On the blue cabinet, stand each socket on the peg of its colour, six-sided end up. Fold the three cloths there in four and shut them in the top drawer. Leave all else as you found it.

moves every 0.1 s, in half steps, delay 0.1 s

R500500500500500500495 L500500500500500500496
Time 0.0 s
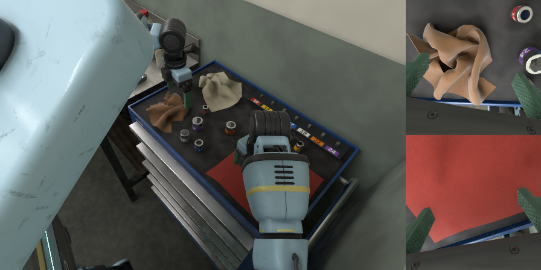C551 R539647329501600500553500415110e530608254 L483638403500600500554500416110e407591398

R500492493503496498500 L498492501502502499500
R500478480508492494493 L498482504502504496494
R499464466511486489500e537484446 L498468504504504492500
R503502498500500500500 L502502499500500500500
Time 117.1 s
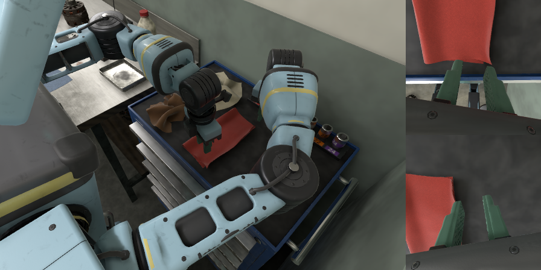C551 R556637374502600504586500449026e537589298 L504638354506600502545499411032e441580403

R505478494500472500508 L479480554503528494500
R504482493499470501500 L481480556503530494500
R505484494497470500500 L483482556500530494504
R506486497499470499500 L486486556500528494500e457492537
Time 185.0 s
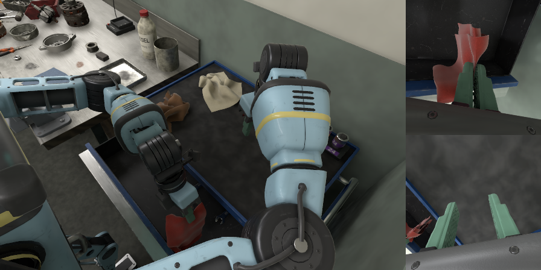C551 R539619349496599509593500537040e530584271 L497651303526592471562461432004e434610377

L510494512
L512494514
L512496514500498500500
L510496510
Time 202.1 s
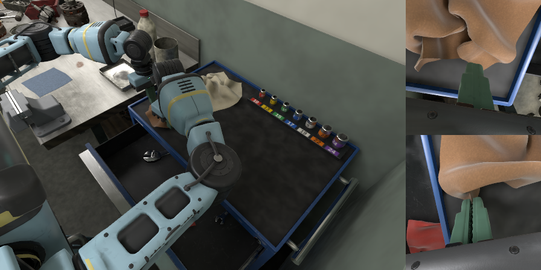C551 R479650380494600505563500577002e508599305 L458651411506600494425500434000e379597419

hold
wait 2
L500500500500500500510
L500498500500500500514
L500496500
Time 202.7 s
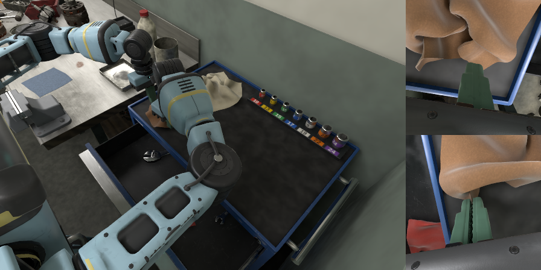C551 R479650380494600505563500577002e508599305 L458651411506600494425500434003e379597419

L500494500500500500514
L500492500
L500492500500500500510
L500494500
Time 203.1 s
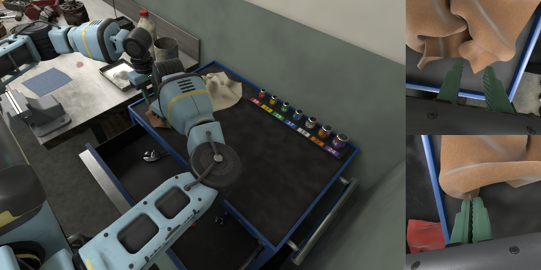C551 R479650380494600505563500577002e508599305 L458649411506600494425500434035e379596419

L500496500499500501504
L500496500
hold
hold
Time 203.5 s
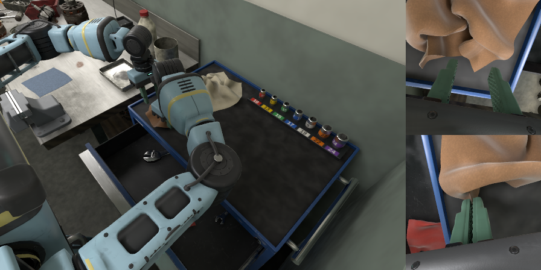C551 R479650380494600505563500577002e508599305 L458648411505600494425500434042e379596419

L499500499
hold
L500500500
L500500500500502500500
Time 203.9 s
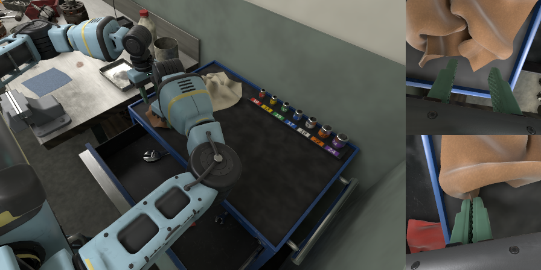C551 R479650380494600505563500577002e508599305 L458647411505600494425500434042e379596419

R501500499 L500500500500504500500
R504500496 L500500500501508501500
R507500496 L500500500503512500500
R510500493 L499502499501518499500
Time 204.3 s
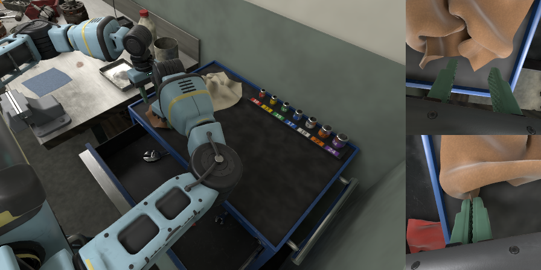C551 R480650380494600505563500577002e508599304 L458647410505600494421500438042e379596419

R511498491 L497502497500522500500
R511498491 L498500496501526501497
R512498490 L500500497501528501500
R514498488e514492488 L499500499501530501500e503492500
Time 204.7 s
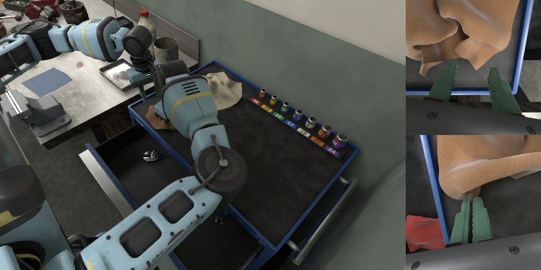C551 R483649378494600505563500577002e511599302 L458647410503600494411500454039e380596419

R514498488 L497500497500530500500
R514496488 L499498499500528500500
R514496488 L497500500501528501500
R514498488 L499500499501528501500
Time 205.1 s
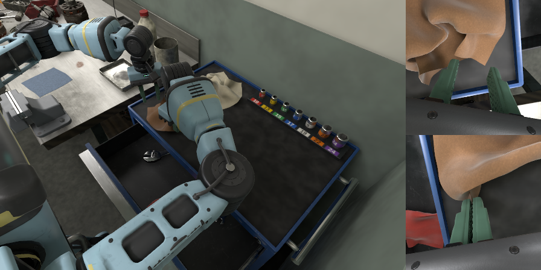C551 R485649375494600505563500577002e513598299 L458647410502600494403500476039e380595419

R514498488 L497500497501528501497
R512498490 L497500497501528499500
R511498491 L499500499501524499500
R510498493 L499502499501520501500
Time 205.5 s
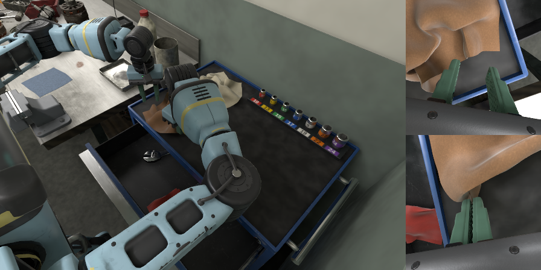C551 R488648373494600505563500577002e515598297 L457647409501600495400500496036e380595419

R507500496 L499502499501514501500
R506500497 L500500500500510500500
hold
hold
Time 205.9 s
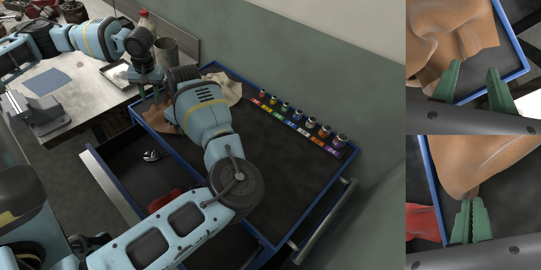C551 R490648372494600505563500577002e516598296 L457647409500600495400500504036e381595419

hold
hold
L499500499500496500500
L500498497500492500500
L500496497500486500500
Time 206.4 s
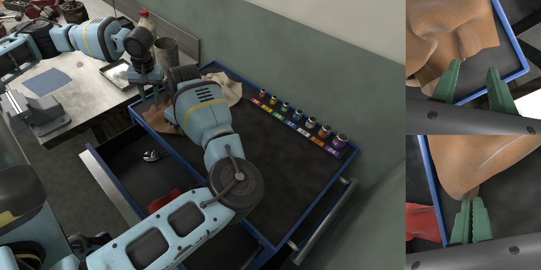C551 R489648372494600505563500577002e516598296 L457647409500600495400500501036e381595419

L498496496500480500500
L497494494500476500500
L497494494500472500500e497492500
L497494494501470501500
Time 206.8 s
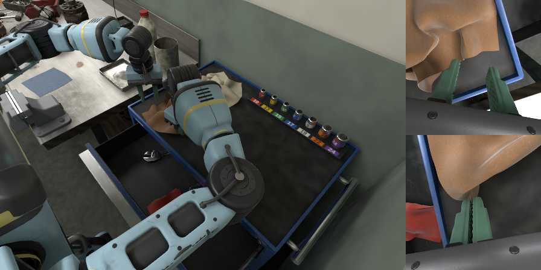C551 R489648372494600505563500577002e516598296 L456646408501600495401500483036e380594419

L498494493501470501500
L498498493500470500500
L498496493500468500500
L497496494500468500500
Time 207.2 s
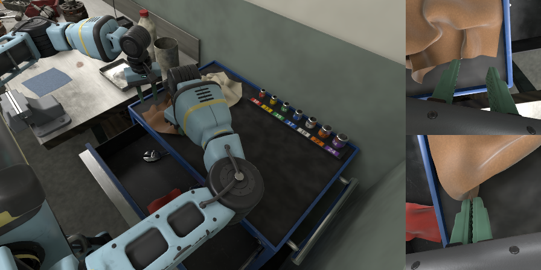C551 R489648372494600505563500577002e516598296 L456645406501600496408500460036e380594419

L498496493500470500500
L497496494500470500500
L498496496500468500500
L498498496500468500500
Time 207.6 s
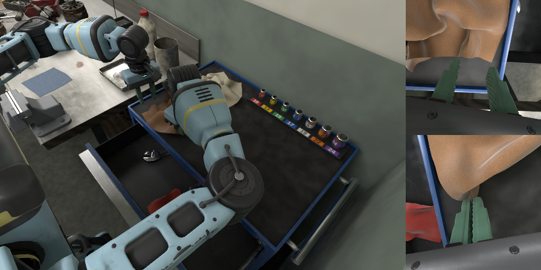C551 R489648372494600505563500577002e516598296 L456644405502600497420500439036e379594420

L498498493500470500500
L498498493501470501500e500492503
L498498496501470501500
L498500496500470500500
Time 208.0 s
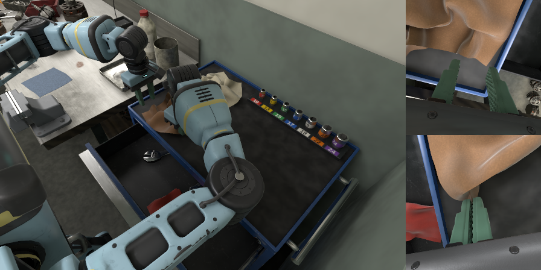C551 R489648372494600505563500577002e516598296 L455644404502600498437500422036e379593420

L500498497500470500500
L498500496500468500500
L498500496500468500500
L497500497500470500500
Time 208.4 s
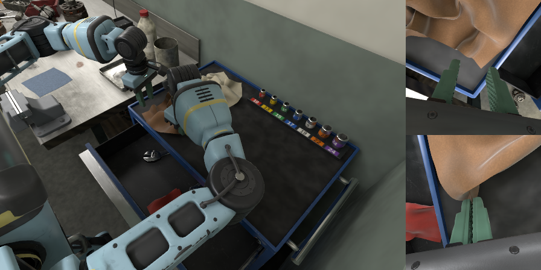C551 R489648372494600505563500577002e516598296 L455644403503600499455500411036e379594420

L499500499500470500503
L500502497499470501500
L498502496499470501500
L498502496500468500500
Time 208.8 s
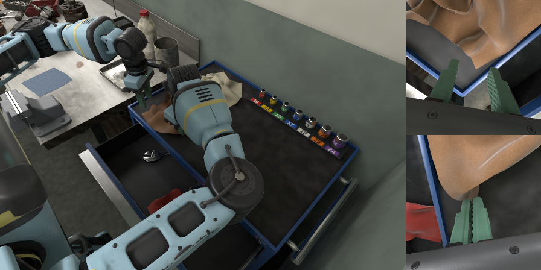C551 R489648372494600505563500577002e516598296 L455644402502600499479499402039e379594420

L498504496501468501500
L498504496500470503500
L500504497499470501500e500496500
L500506497500470500500
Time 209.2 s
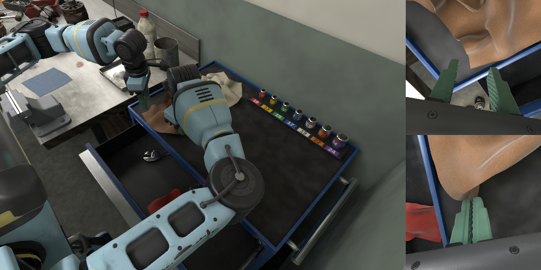C551 R489648372494600505563500577002e516598296 L454645401501600500501500400039e379595420

L499506499500470500500
L498506496500468500500
L500506497500468500503
L500506497499470501500
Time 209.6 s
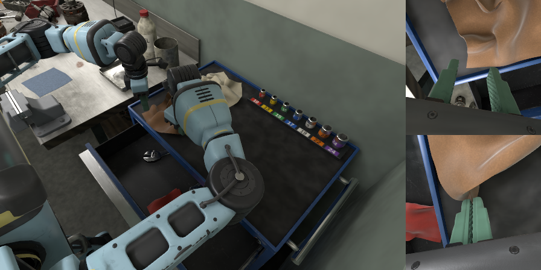C551 R489648372494600505563500577002e516598296 L454646401501600500528500404042e379595420

L499506499499470501500
L499506499500470500500
L499508499500472500500
L499508499500474500500
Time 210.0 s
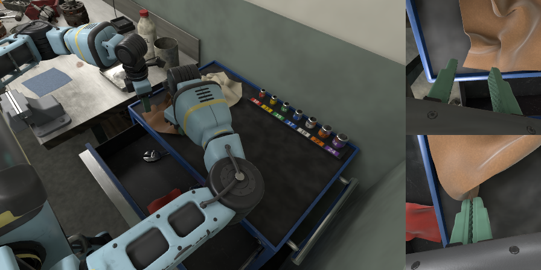C551 R489648372494600505563500577002e516598296 L454647400500600500546500411042e379596419

L500506497500478500500
L501504499500484500500
L500502500500490500500
hold
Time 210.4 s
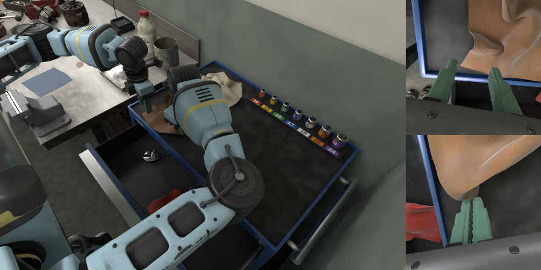C551 R489648372494600505563500577002e516598296 L454649400500600500560500420042e380597419

hold
hold
L500510500
L499518499
L499526499
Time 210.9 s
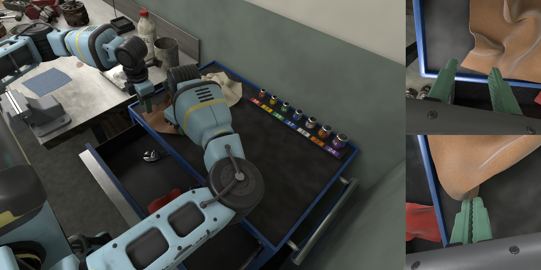C551 R489648372494600505563500577002e516598296 L454650400500600500560500420042e379598419

L497530500e499506499
L497528500
L500522500
L500518500
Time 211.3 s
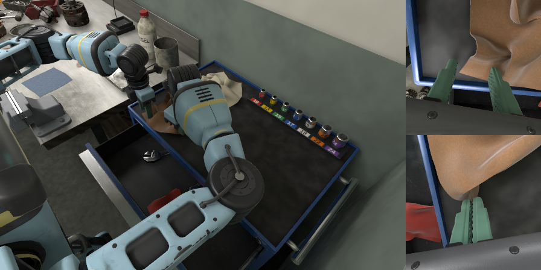C551 R489648372494600505563500577002e516598296 L453655400500600500560500420042e379599419

L500512500
hold
L500508500
hold
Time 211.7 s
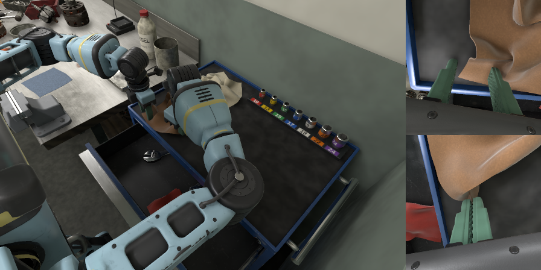C551 R489648372494600505563500577002e516598296 L453657400501600500560499420042e379601419

hold
L500508500501500501496
hold
hold
hold
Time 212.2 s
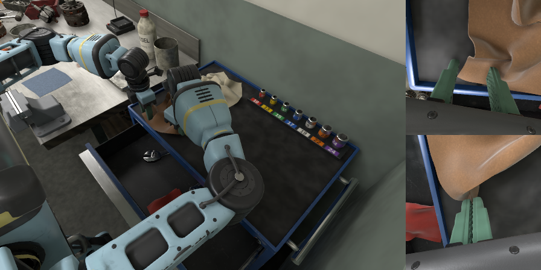C551 R489648372494600505563500577002e516598296 L453657400501600500560499420037e379601419

L499508501501500501494
hold
hold
hold
L499506501501500501496
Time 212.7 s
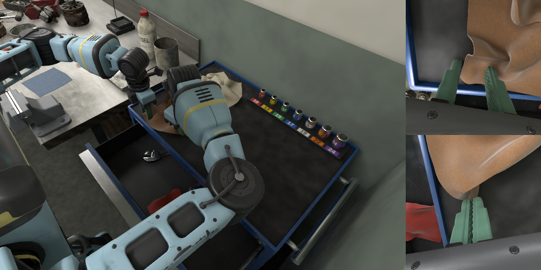C551 R489648372494600505563500577002e516598296 L454657400501600500560499420032e379601419

hold
hold
hold
L497506503501500501494
hold
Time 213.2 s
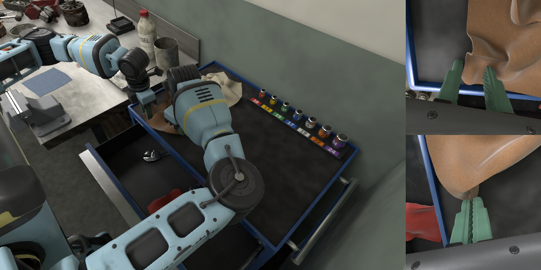C551 R489648372494600505563500577002e516598296 L454657400501600500560500420022e379601419

hold
hold
L499506501501500501496
hold
hold
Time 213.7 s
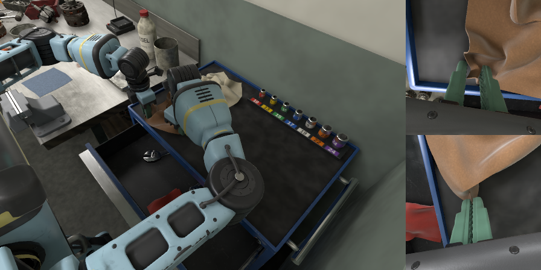C551 R489648372494600505563500577002e516598296 L454657400500600500560500420018e379601419

hold
L497506500500500500495
hold
hold
hold
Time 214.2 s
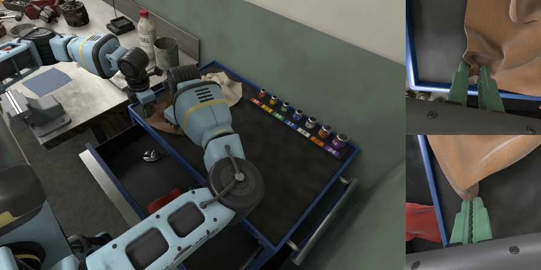C551 R489648372494600505563500577002e516598296 L454657400501600500560499420013e379601419

L499506501500500503496
hold
hold
hold
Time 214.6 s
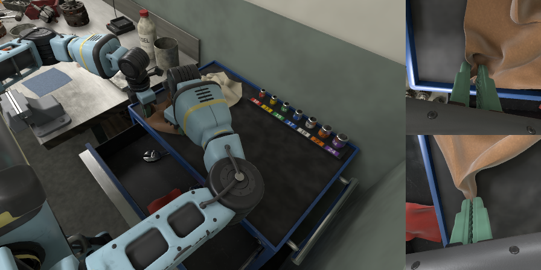C551 R489648372494600505563500577002e516598296 L454657400500600500560500420009e379601419

L499506501500500500497
hold
L497506500501500501503
hold
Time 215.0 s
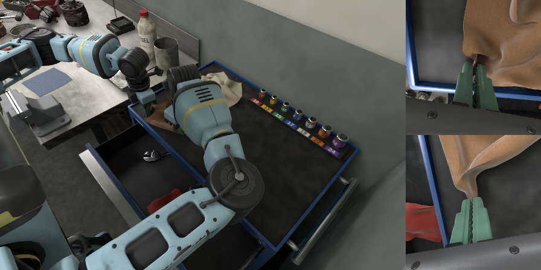C551 R489648372494600505563500577002e516598296 L453657400500600500560500420005e379601419

L499506501500500500495
hold
hold
L497506500
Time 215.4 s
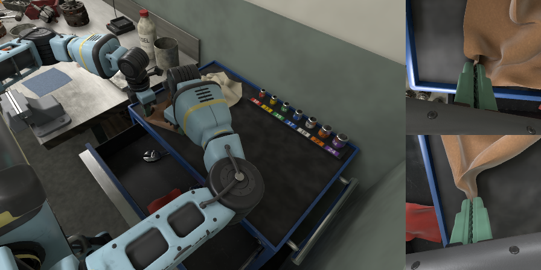C551 R489648372494600505563500577002e516598296 L454657400501600500560499420003e379601419

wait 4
R501494499 L497498500
R503484497 L499488501
R504474498 L501474501
R506468497500502500500 L504462501
R508460494500506500500 L507452501501504501500
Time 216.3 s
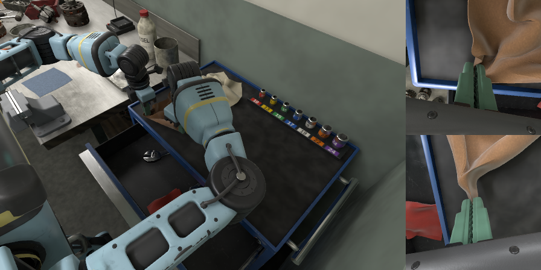C551 R490644372494600505564500577002e517595296 L454653400501600500560499420003e380598419

R512452493499508499500 L510444501501508501500
R515450492499508499500 L514440502501512501500
R517450491499508501500 L517440502500516500500
R520450491499508501500 L520440499501520499500e521466498
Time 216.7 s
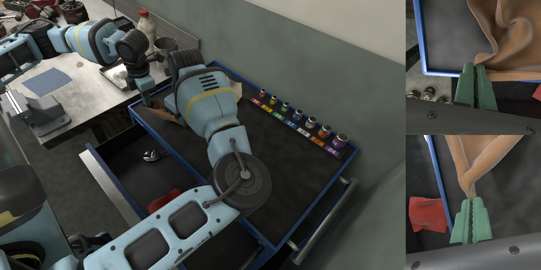C551 R492633370494600506568500573002e518590294 L457640400501600500554500416003e383593419

R521450492499508499500e507466493 L521440501503520500500e523464496
R522448491499508499500 L521440501503520500500e525468494
R521448489499508499500 L521440501501520499500e524468492
R520450491499506499500 L523440499501520499500
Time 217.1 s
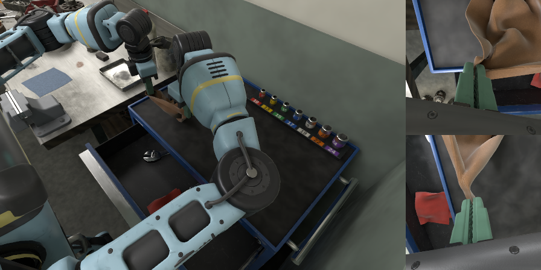C551 R496622368494600506572500569002e519583293 L462627400503600501541500409003e388585418

R518450490 L520440499501520501500
R518448490 L518440498501520501500e521452489
R518448490e500460492 L520440497503520500500e517446488
R518448490e500452489 L520440497501518499500e518450487
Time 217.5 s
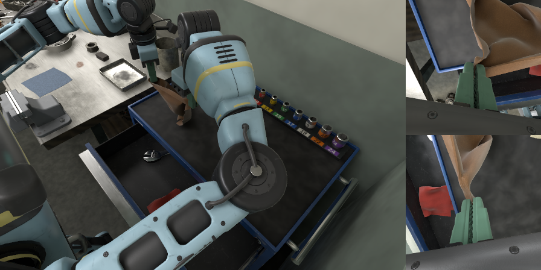C551 R500610367494600506573500568002e519577291 L467613399503600501527500404003e393576415

R519448488e500454489 L518440495500518500500e516446483
R519452488e497458489 L518442495501518501500e518452481
R518450490e494454489 L518442495503518500500e516452480
R515458490e494464492 L515452495501516499500e512456481
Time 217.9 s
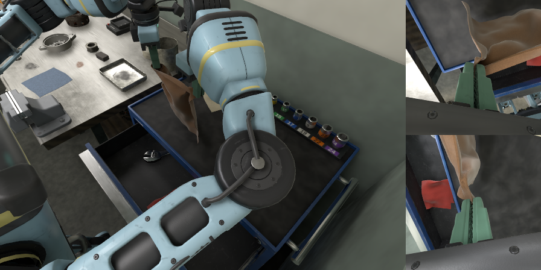C551 R503599364494600506573500568002e519567289 L471600398504600500514500401003e397565411

R512466493e497476494 L511460497500514500500e511466483
R511474494e497480494 L508468500501510501500
R508486494e497484494 L506480500501506501500
R506492497 L501488501
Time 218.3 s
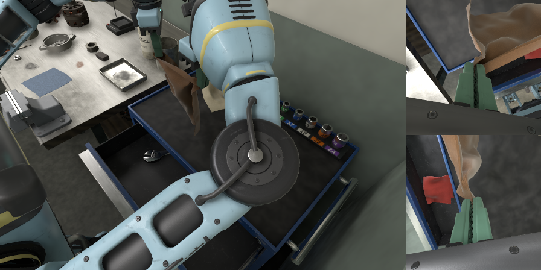C551 R505592363494600506573500568002e518563288 L474593397505600500506500400003e399560409

L500496503501502499500
hold
hold
hold
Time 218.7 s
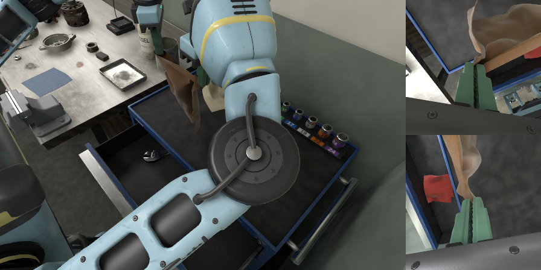C551 R505591363494600506573500568002e518562288 L474591396506600500504500400003e399560408

hold
hold
hold
hold
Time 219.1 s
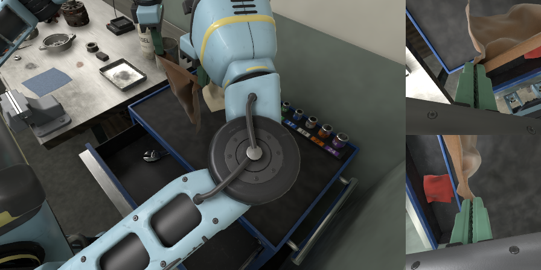C551 R505591363494600506573500568002e518562288 L474591396506600500504500400003e399560408

hold
hold
hold
hold
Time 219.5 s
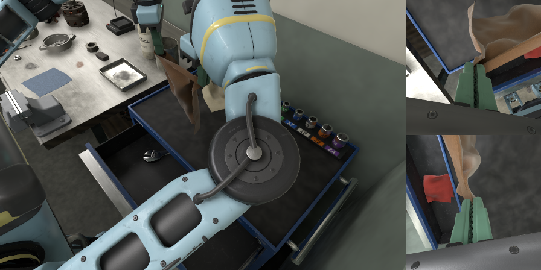C551 R505591363494600506573500568002e518562288 L474591396506600500504500400003e399560408

hold
hold
hold
hold
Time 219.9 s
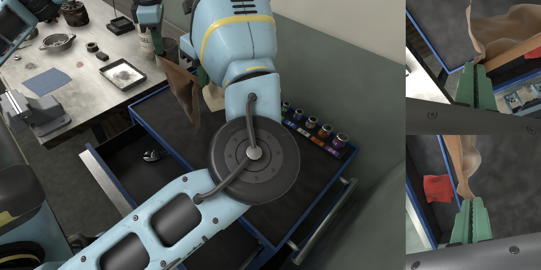C551 R505591363494600506573500568002e518562288 L474591396506600500504500400003e399560408

hold
hold
hold
hold
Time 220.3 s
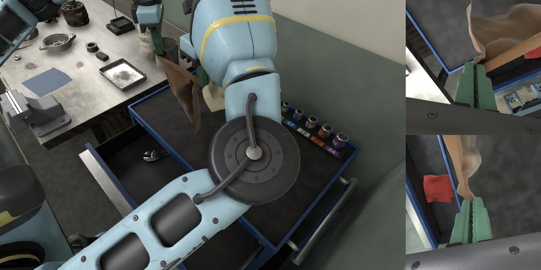C551 R505591363494600506573500568002e518562288 L474591396506600500504500400003e399560408

hold
hold
hold
hold
